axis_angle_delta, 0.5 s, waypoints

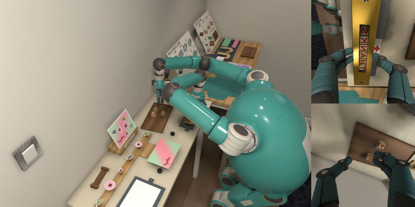R 591 -79 91, 0 2 -100, -56 83 1, 51, tips 0 -35 145, 12 33 146, -12 33 147. L 372 -120 53, 2 2 -100, 100 7 2, 43, tips 0 30 145, 12 -30 147, -12 -30 147. Base. Camera 23 935 976, 40 -67 -62, -87 -49 -3

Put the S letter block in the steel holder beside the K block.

right position: 0.0 0.0 0.0; gripper: 5.1; thumb: 0.0 0.0 0.0; index: 0.0 0.0 0.0; middle: 0.0 0.0 0.0
left position: 0.0 0.1 -0.5; rotation: 0.96 0.02 -0.30 1.1; gripper: 2.8; thumb: 0.0 -1.2 -0.3; index: 0.0 0.9 -0.2; middle: 0.0 0.9 -0.2
base: 0.0 0.0 0.0
